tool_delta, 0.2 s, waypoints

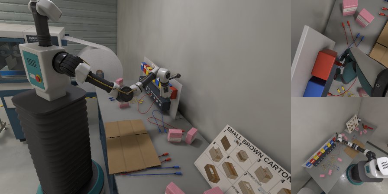R 221 566 1121, 10 66 75, 22 72 -66, 14, tips 17 26 107, 17 68 108, 7 43 72, -10 40 64, -21 39 58. Base. Camera 764, 4 47 88, 100 -9 0

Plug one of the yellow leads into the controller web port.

R501498493499499497498t500500500i500498500m500500501r500500502l500500501 B500500500
